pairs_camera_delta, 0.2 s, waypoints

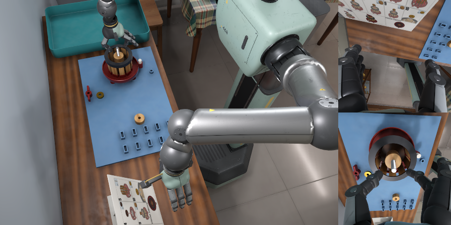R -240 -304 1289, 1 46 89, 93 -34 17, 49, tips 0 -34 145, 23 88 140, 0 32 147, -23 88 140. L 8 211 844, -4 49 87, -40 -80 44, 126, tips 0 76 145, 23 -74 147, 0 -74 147, -23 -74 147. Base. Camera 1183, 4 -49 -87

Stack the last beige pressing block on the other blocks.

R: position x=+13 y=+32 z=-15 rotation rx=-0.2 ry=-0.1 rz=+0.0 grip=+2 thumb thumb_x=+0 thumb_y=-1 thumb_z=+0 index index_x=+0 index_y=+12 index_z=-9 middle middle_x=+0 middle_y=+0 middle_z=+0 ring ring_x=+0 ring_y=+13 ring_z=-10 | L: position x=+0 y=+0 z=+0 | base forward=+0 left=+0 turn_left=+0.0
